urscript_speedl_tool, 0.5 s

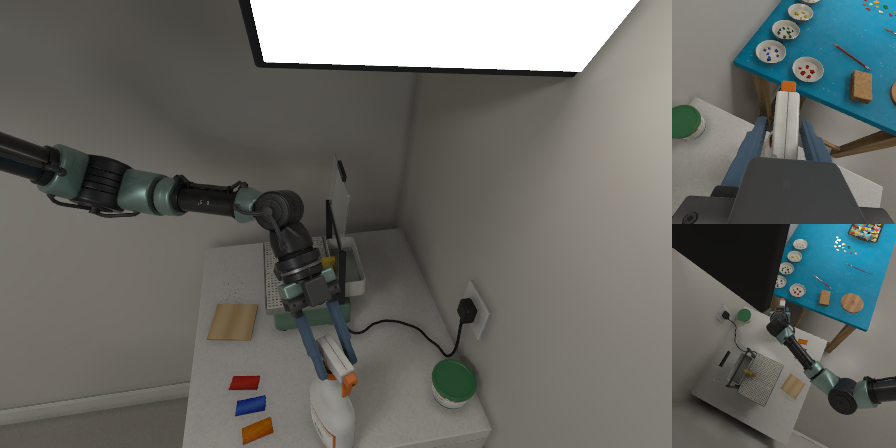R 4 533 315, 35 73 -59, -86 0 -51, 38. Camera 777, 0 64 77, 100 -1 0

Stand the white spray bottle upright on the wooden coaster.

speedl(in_tool([0.000, 0.000, 0.000, 0.00, 0.00, 0.00]), a=5)
rq_move(199)
